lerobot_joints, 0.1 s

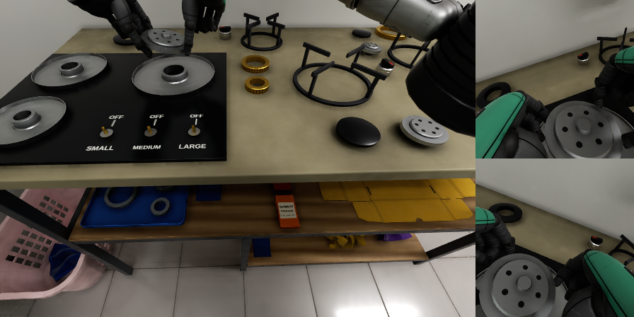R joints 119 5 -84 54 76 -62 59, 735 94 87, -1 36 -93, 100 1 -1, 28, tips 12 17 124, 15 77 125, 6 43 72, -10 40 64, -21 39 58. L joints 110 44 -73 74 84 -62 39, 735 177 83, 1 -42 -91, -100 -1 0, 28, tips 13 -17 124, 15 -77 126, 6 -43 72, -10 -41 64, -21 -39 58. Torso joints 90. Base. Camera 241 -2 283, 63 -2 -77, -2 -100 1
{"right_j1.pos": 118.7, "right_j2.pos": 4.9, "right_j3.pos": -84.3, "right_j4.pos": 53.5, "right_j5.pos": 75.7, "right_j6.pos": -61.9, "right_j7.pos": 58.9, "right_grip.pos": 29, "right_thumb_x.pos": 11.7, "right_thumb_y.pos": 17.1, "right_thumb_z.pos": 124.4, "right_index_x.pos": 14.7, "right_index_y.pos": 77.2, "right_index_z.pos": 125.4, "right_middle_x.pos": 5.9, "right_middle_y.pos": 43.4, "right_middle_z.pos": 72.1, "right_ring_x.pos": -9.6, "right_ring_y.pos": 40.3, "right_ring_z.pos": 64.1, "right_little_x.pos": -21.4, "right_little_y.pos": 39.2, "right_little_z.pos": 58.3, "left_j1.pos": 109.8, "left_j2.pos": 43.8, "left_j3.pos": -73.1, "left_j4.pos": 74.4, "left_j5.pos": 83.8, "left_j6.pos": -62.1, "left_j7.pos": 39.2, "left_grip.pos": 29, "left_thumb_x.pos": 12.8, "left_thumb_y.pos": -16.9, "left_thumb_z.pos": 124.3, "left_index_x.pos": 14.7, "left_index_y.pos": -76.7, "left_index_z.pos": 125.7, "left_middle_x.pos": 6.3, "left_middle_y.pos": -43.3, "left_middle_z.pos": 72.5, "left_ring_x.pos": -9.6, "left_ring_y.pos": -40.7, "left_ring_z.pos": 64.3, "left_little_x.pos": -20.8, "left_little_y.pos": -39.1, "left_little_z.pos": 58.3, "t1.pos": 89.9, "forward.pos": 0.0, "left.pos": 0.0, "turn_left.pos": 0.0}

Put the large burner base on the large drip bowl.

{"right_j1.pos": 116.8, "right_j2.pos": 5.4, "right_j3.pos": -86.7, "right_j4.pos": 55.7, "right_j5.pos": 73.1, "right_j6.pos": -60.8, "right_j7.pos": 60.5, "right_grip.pos": 14, "right_thumb_x.pos": 15.7, "right_thumb_y.pos": 19.5, "right_thumb_z.pos": 124.4, "right_index_x.pos": 15.4, "right_index_y.pos": 73.9, "right_index_z.pos": 124.9, "right_middle_x.pos": 5.9, "right_middle_y.pos": 43.4, "right_middle_z.pos": 72.0, "right_ring_x.pos": -9.6, "right_ring_y.pos": 40.3, "right_ring_z.pos": 63.9, "right_little_x.pos": -21.2, "right_little_y.pos": 39.2, "right_little_z.pos": 58.3, "left_j1.pos": 105.2, "left_j2.pos": 45.4, "left_j3.pos": -73.2, "left_j4.pos": 77.0, "left_j5.pos": 83.4, "left_j6.pos": -56.6, "left_j7.pos": 40.3, "left_grip.pos": 25, "left_thumb_x.pos": 15.8, "left_thumb_y.pos": -19.7, "left_thumb_z.pos": 124.3, "left_index_x.pos": 15.2, "left_index_y.pos": -73.4, "left_index_z.pos": 125.7, "left_middle_x.pos": 6.2, "left_middle_y.pos": -43.3, "left_middle_z.pos": 72.4, "left_ring_x.pos": -9.6, "left_ring_y.pos": -40.8, "left_ring_z.pos": 64.2, "left_little_x.pos": -21.4, "left_little_y.pos": -39.0, "left_little_z.pos": 58.9, "t1.pos": 90.5, "forward.pos": 0.1, "left.pos": 0.0, "turn_left.pos": 0.0}
